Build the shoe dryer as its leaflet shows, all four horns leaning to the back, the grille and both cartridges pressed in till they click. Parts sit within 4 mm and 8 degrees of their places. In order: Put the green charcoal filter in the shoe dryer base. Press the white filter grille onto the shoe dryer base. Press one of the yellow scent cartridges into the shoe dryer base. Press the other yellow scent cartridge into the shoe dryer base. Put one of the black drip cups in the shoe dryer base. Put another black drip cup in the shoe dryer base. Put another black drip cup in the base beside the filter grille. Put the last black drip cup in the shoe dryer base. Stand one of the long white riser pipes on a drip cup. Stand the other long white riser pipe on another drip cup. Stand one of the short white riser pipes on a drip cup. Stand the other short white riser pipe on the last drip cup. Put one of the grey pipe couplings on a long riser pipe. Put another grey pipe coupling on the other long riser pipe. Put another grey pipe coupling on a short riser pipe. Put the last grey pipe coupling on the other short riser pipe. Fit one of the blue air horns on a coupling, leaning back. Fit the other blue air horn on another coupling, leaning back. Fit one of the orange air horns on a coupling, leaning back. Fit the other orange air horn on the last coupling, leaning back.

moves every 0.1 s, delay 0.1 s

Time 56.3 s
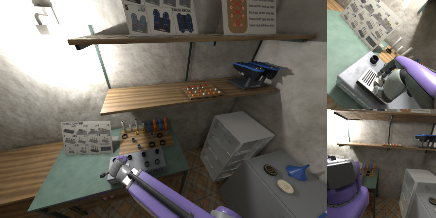C537 R428696337496600500467499594034t515522622i524569623m506574623r492530575l482531566e464643299

R503481520500505502500t500495500i500508500m500504500r500501502
R504488532499508502500t500499500m500499500l500500502
R505497543499511502500
R505504552500513503500m500499500
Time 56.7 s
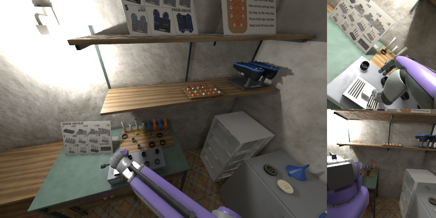C537 R425690353493600499476500597049t515515622i524578623m506580623r492531578l482532570e459637311

R505508556500513503500
R506510557500513503500
R506512558500514503500l500501501
R506513557501514502500
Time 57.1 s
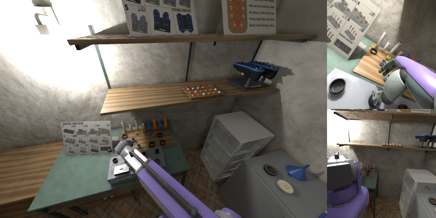C537 R431694370489599499494500600048t515516622i524579623m506579623r491531578l482532570e460640324

R506513557501514502500
R506514557501514503500
R506514557501513503500
R505514556502513502500
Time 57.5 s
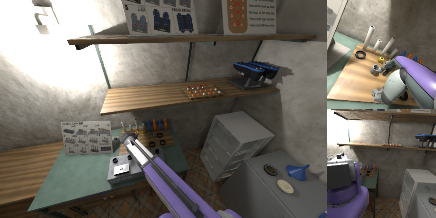C537 R432699391486599501511501599048t515516622i524579623m506579623r491532579l482532570e457645344

R505514556502513502500
R506516555502513503500
R505517553501513503500
R504518549501512502500
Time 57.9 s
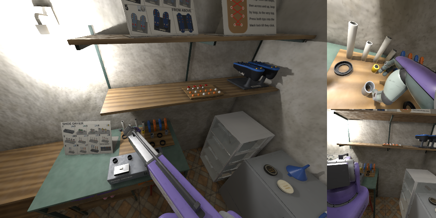C537 R435706418483598505532500595048t515516622i524579623m506579623r491532579l482533570e453651365

R503517541502510501500
R502514530502507501500
R501509518501505501500
R501504507501502501500
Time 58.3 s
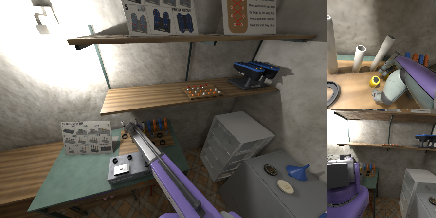C537 R435713433482598509543500590048t515516622i524579623m506579623r491532579l482533570e450658381

hold
hold
hold
hold
hold
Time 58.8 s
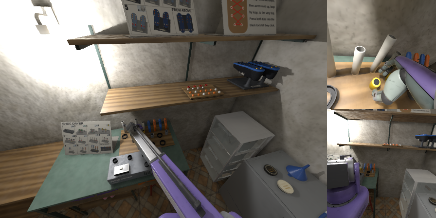C537 R435714435482598509544500590048t515516622i524579623m506579623r491532579l482533570e450660383

R500498498
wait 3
R502498499
B500501500
R503498500 B500502500
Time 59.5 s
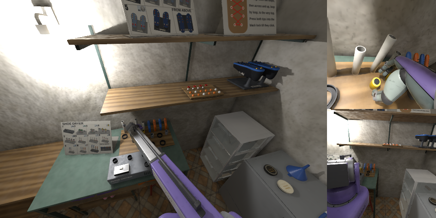C537 R435714434482598509544500590048t515516622i524579623m506579623r491532579l482533570e450660383

R504499500 B499503500
R506499500 B499505500
R507499499 B499506500
R508499500 B499507500
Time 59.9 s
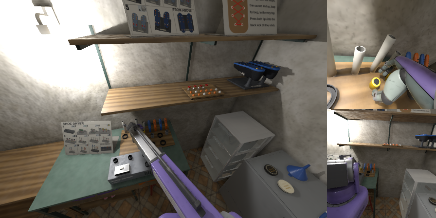C537 R436714434481598509544500590048t515516622i524579623m506579623r491532579l482533570e451660383

R510498500 B499508500
R511498500 B499509500
R511499500 B499511500
R512499500 B499512500
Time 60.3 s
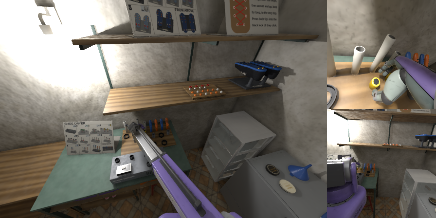C537 R437710440482598510545500589048t515516622i524579623m506579623r491532579l482533570e451656388

R513499501 B498512500
R515498501 B498513500
R515498500 B498514500
R515499500 B498515500
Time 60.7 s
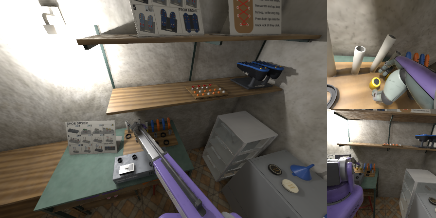C537 R444714445481598510545500589048t515516622i524579623m506579623r491532579l482533570e458660392

R516499501 B498515500
R517498501 B498516500
R518498501 B498516500
R518499501 B498517500
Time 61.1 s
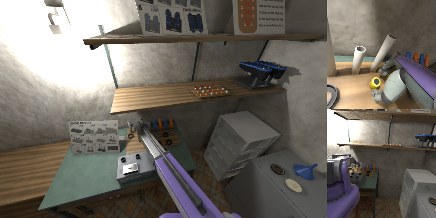C537 R442713441481598509544500590048t515516622i524579623m506579623r491532579l482533570e455659389

R518499501 B498517500
R518499501 B498517500
R519498501 B498517500
R519498501 B498518500
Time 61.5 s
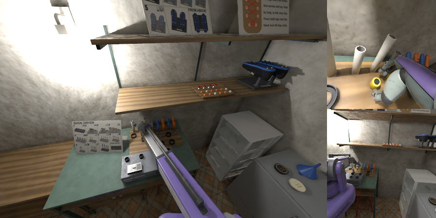C536 R457713447481598509545500589048t515516622i524579623m506579623r491532579l482533570e469659394

R518498501 B498518500
R518499501 B498517500
R518499500 B498517500
R517498500 B498516500
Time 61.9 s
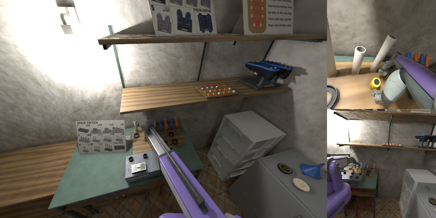C537 R462715441481598509544500590048t515516622i524579623m506579623r491532579l482533570e474661388

R516498501 B498516500
R517498501 B498515500
R515499501 B498515500
R515499501 B498514500
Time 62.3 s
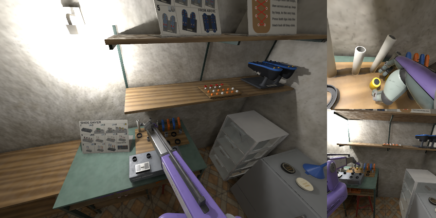C537 R469712444482598509544500590048t515516622i524579623m506579623r491532579l482533570e479657390

R514499500 B498513500
R513498500 B498512500
R513498500 B499512500
R511499500 B499510500
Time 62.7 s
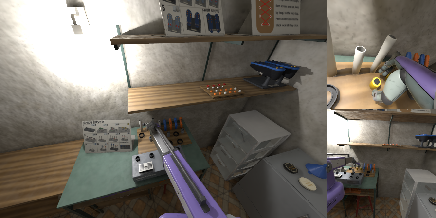C537 R471715445482598510545500589048t515516622i524579623m506579623r491532579l482533570e480661391

R510499500 B499509500
R510498500 B499508500
R508498500 B499507500
R506499500 B499506500
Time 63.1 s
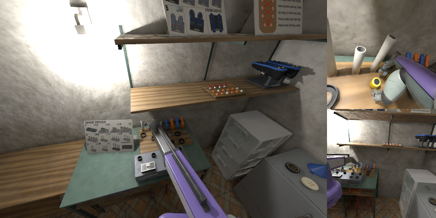C537 R482715443482598510546500589048t515516622i524579623m506579623r491532579l482533570e491660389

R505499500 B499505500
R504499500 B500504500
R503499499
hold
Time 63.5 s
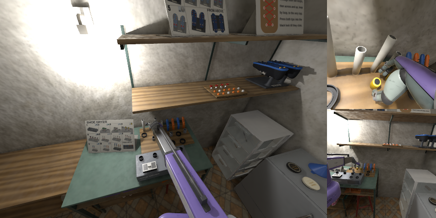C537 R484712446482598510545500589048t515516622i524579623m506579623r491532579l482533570e492658391

hold
R501498499
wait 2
R502497499
R503496498
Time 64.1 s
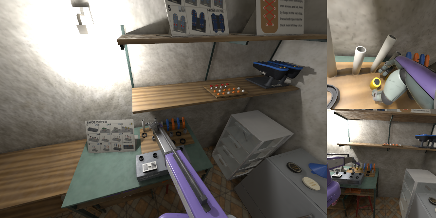C537 R480710447482598509544500590048t515516622i524579623m506579623r491532579l482533570e489656393

hold
hold
hold
R499505500t500503500i500497500m500497500
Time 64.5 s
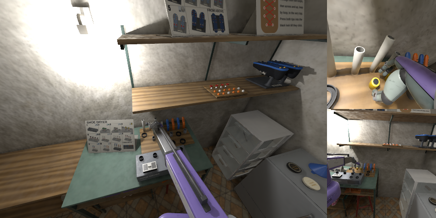C537 R481709447482598509544500590048t515516622i524579623m506579623r491532579l482533570e490655393

R498512500t500507500i500493500m500494500
R498515500t500510500i500490500m500491500
R499513500t500509500i500489500m500489500
R499508500t500509500i500491500m500490500
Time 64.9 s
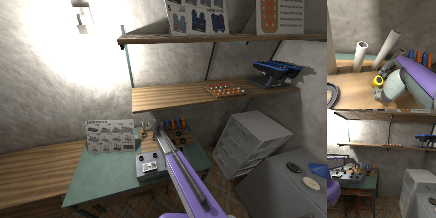C537 R480714447482598509544500590036t515521622i524572623m506574623r491532579l482533570e489659393

Rt500505500i500497500m500496500
Rt500499500i500498500m500499500
Rt502516494i498492498m500493497r500499497l501500499
Rt504532485i497483495m499484493r500499496l501499496
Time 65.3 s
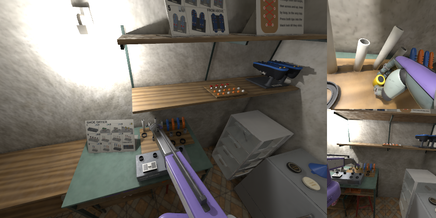C537 R480716447482598509544500590024t515527622i524566623m506566623r491532579l482533570e489661393

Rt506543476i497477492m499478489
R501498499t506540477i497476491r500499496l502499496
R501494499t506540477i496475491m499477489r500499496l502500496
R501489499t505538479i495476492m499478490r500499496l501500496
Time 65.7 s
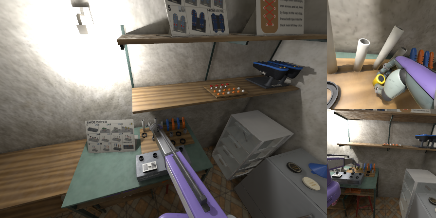C537 R480716447482598509544500590019t515530621i525564623m507564622r492530574l483531566e489661393

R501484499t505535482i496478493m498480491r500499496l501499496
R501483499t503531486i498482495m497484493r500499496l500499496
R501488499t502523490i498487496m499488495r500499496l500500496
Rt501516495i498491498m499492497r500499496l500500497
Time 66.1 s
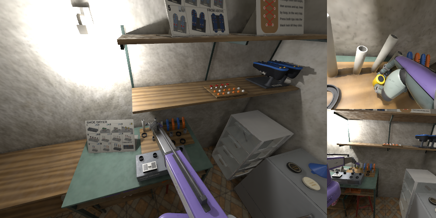C537 R480710447482598509544500590019t516530621i524564623m506564622r492529570l484530560e489656393

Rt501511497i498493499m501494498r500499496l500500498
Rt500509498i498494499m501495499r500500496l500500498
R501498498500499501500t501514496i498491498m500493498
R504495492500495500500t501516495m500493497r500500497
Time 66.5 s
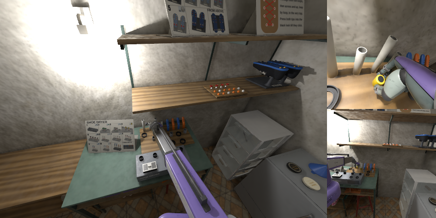C537 R480710447481598509544500590021t515528622i524564623m506564623r492528566l483531557e489655393

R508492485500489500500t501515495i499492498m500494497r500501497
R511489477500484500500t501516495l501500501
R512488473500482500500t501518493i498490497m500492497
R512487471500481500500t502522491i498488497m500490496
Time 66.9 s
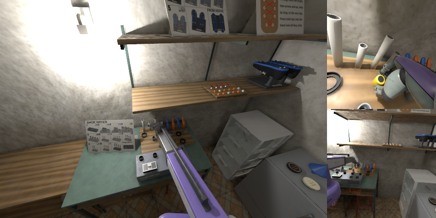C537 R483707440480598506528500596020t515529622i524564623m506564622r492529564l483531556e495653388

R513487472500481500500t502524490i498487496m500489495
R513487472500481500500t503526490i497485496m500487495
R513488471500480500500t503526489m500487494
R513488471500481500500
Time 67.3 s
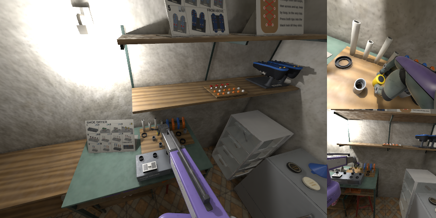C537 R487702429480598501501499600019t515529622i524564623m506564622r492529564l483531556e506649378

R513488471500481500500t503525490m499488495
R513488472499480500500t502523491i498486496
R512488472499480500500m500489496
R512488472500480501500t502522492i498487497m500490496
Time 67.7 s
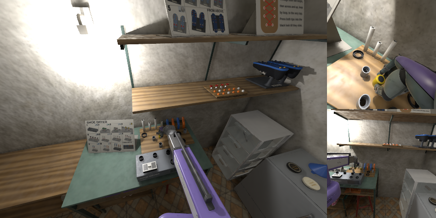C537 R496699415481598496474499597019t515529622i524564623m505563622r492529564l483531556e520646368

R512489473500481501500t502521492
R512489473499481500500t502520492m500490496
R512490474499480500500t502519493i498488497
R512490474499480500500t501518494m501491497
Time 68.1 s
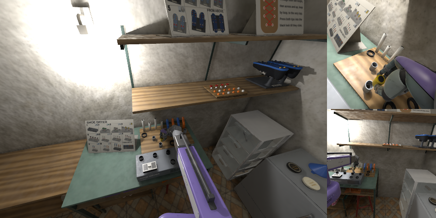C537 R500695404483598492449499586020t515529622i524564623m506564622r492529564l483531556e529642362

R513491475499481500500i498489497m500492497
R512491474499480500500t501518494
R512492475499480500500i498490497
R512492475499480500500
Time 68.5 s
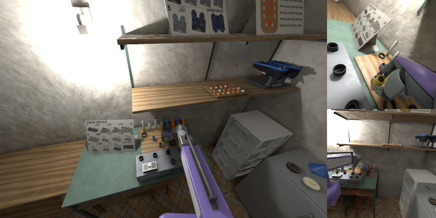C537 R505691393486598488427498568020t515529622i524564623m506563623r492529564l483531556e536639359

R512493475499481500500t502520492i498488497m500491496
R511494475499481500500t502522492i498487497m500490496
R512496475499481500500t503524490i498486496m500489495
R512497475499480500500t503525490m500488495
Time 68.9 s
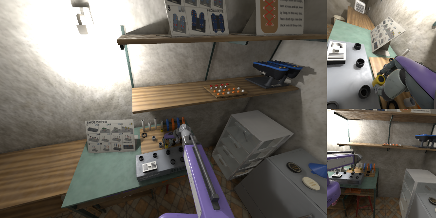C537 R509689383490598485411498546020t515529622i524564623m506563623r492529564l483531556e541637356

R512499475499480500500t502524490
R511501475499480500500m500489495
R511503476499480500500
R512505476499480500500
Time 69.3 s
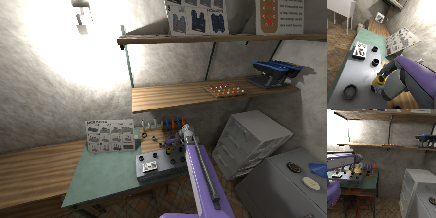C537 R514689373495598483402498519019t515529621i524564623m506563622r492529564l483531556e544636355

R512507476499481500500
R511508476499481500500
R510509477499481499500t503523491
R509508481499484499500
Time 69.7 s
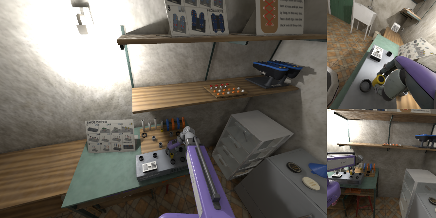C537 R518692363499599483400497492019t515529621i524564623m506564622r492529564l483531556e546639353

R507507486499488499500
R504504492499493500500
R502501497
hold
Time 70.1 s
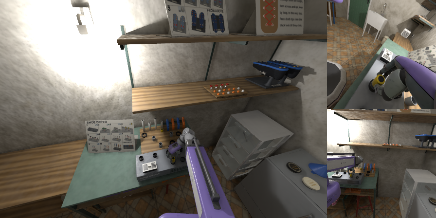C537 R520694358501598482403497477019t515529622i524564623m506563622r492529564l483531556e546641352

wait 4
R501500500
hold
hold
hold
R500502500
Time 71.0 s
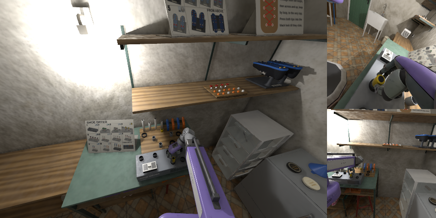C537 R520694358502598482403498477019t515529622i524564623m506563622r492529564l483531556e546641353

R499505500
R500506500
R501507500
R501507499
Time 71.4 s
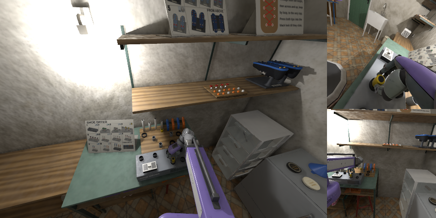C537 R520696359502598482403498477019t515529622i524564623m506563622r492529564l483531556e545643353

R501508499
R501509500
R501510500
R501511500t502525490i497484495
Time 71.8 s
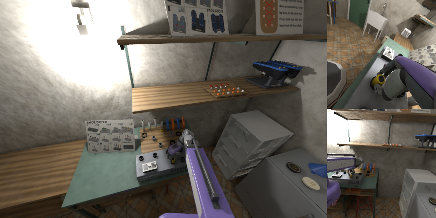C537 R520699359501598482403497477019t515529621i524564623m506563622r492529564l483531556e545645354

R501511500t502527489i497483495m500487495
R501510500t503529487i497484495m499486494
R501510500t503531486i497483495m499485494
R501511500
Rt504532484i497482494m500484493
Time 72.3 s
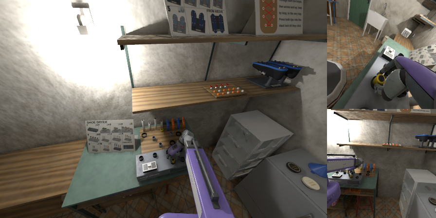C537 R520700359501598482403497477019t516530621i524564623m506563622r492529564l483531556e545646354

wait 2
R501506500t503534484
R501502500t504536483i496480494m499483493
R501498500t504536482
R501495500t503534483i496481494
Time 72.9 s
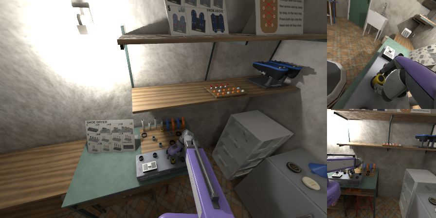C537 R520700359501598482403497477019t516530621i524564623m507563622r492529564l483531556e545646354

R501495499t503530486i497482494m498484493
Rt502526489i497485496m498486494
Rt502523491i498487496m499488495
Rt502520493i498488497m500489496
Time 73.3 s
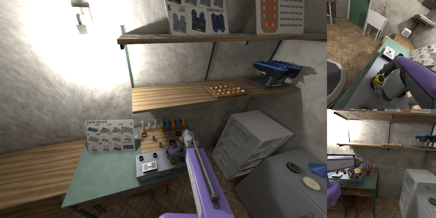C537 R517697360502598482403497476019t516530621i524565623m506563622r492529564l483531556e542643355

R501497500t501515495i499491498m500492497r500500499
R501499500t500506498i499497499m500497499l500500501
R501500500t500500499i499500500m499500500r499500500l500500499
Ri499501500m500501500r499500500l500500499
Rt500500499i500501500m500501500r500500499l501500500
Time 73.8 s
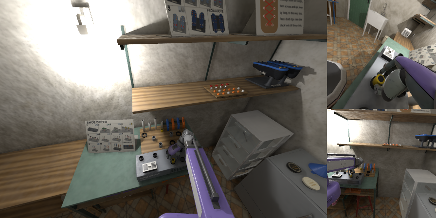C537 R520699359502598482403497477022t516528621i524566623m506565623r492529564l483531556e545645353

Rt500499500i500501500m500501500r501500500l500500501
Rt500498500i500503500m500503500
Rt500493501i500507500m500507500r500500503l500500504
Ri500508500m500509500r499500503l500500506
Ri500504500m500506500r499501509l500501510
Rl500500506
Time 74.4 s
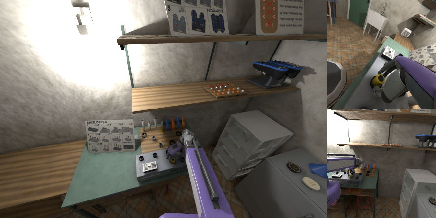C537 R520699359502598482403498477035t516522622i524573623m506572623r492529567l483531559e545645353

R500497499t500498500i499500500m501501500r499501504l500500506
R500491499t500495500i499504500m501505500r500501503l500500504
R500483500501501500500r500501503
R500476502501503500500i500504500r500501503
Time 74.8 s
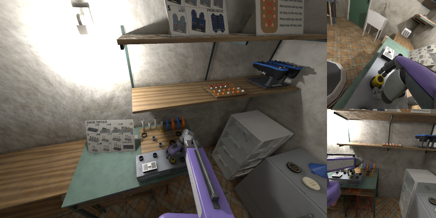C537 R520698359502598482403498477040t515520622i524575623m506575623r492530574l482531566e545644353

R499472506501506500500l500501502
R497477513501511500500l500501502
R496483519501515500500r500500501
R495490521501518500500l500501502
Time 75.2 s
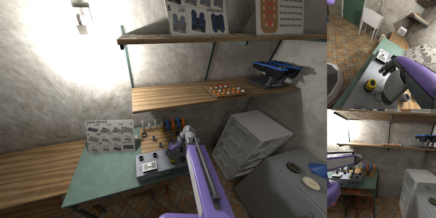C537 R519688362501599484401498486048t515516622i523579623m507579623r492531577l482531569e546636353

R494495522502519500500
R494500522502519500500
R494502522502519500500
R494503522502520500500
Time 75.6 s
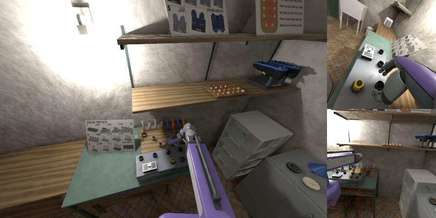C537 R517685371497599485401499512048t515516622i524579623m507579623r492531578l482532570e546633354

R494503522502520500500
R494504523502519500500
R494505523502519499500
R495506523502519499500
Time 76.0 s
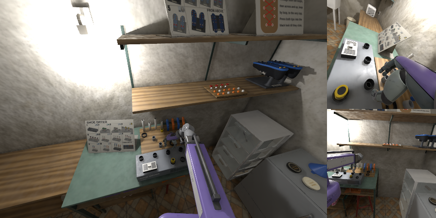C537 R514687381494599488408499539048t515516622i524579623m507579623r492531578l482532571e544634355

R494506523502520499500
R494506523502520499500
R494506523502519499500
R494507523502519499500
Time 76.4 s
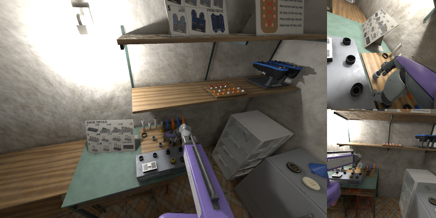C537 R511689390493599491420500560048t515516622i524579623m507579623r492531578l482532571e540636356

R494507524502519499500
R494507524502519499500
R494508524501520498500
R494508525501520498500
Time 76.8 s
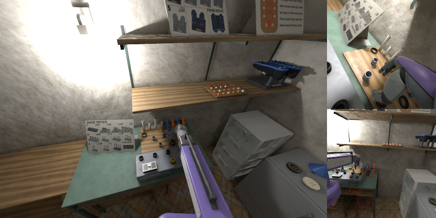C537 R509692400492600495439499579048t515516622i524579623m507579623r492531578l482532571e534639359

R494508526501519498500
R494508526501519498500
R494508526501519498500
R494508526502520498500
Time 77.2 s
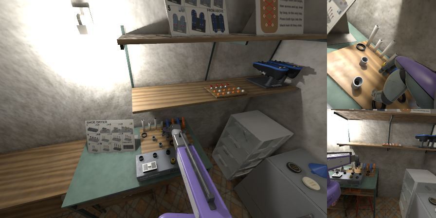C537 R506695411493600497463501593048t515516622i524579623m507579623r492531578l482532571e526641364

R494509526501519498500
R494509526501519498500
R494509527501519498500
R494509527501520498500
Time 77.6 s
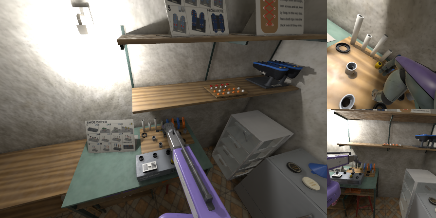C537 R504699422495600499490501600048t515516622i524579623m507579623r492531578l482532571e517645372

R494510526500520498500
R495510526500519498500
R496510525500519498500
R496510525500519498500
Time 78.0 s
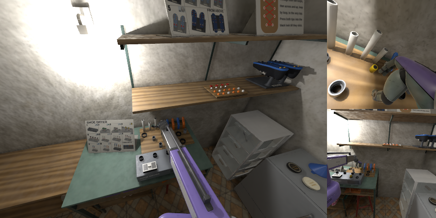C537 R497701435497600500518501598048t515516622i524579623m507579623r492531578l482532571e504646385

R497510525500519499500
R497510525500519499500
R498510522500517499500
R499508518500514499500
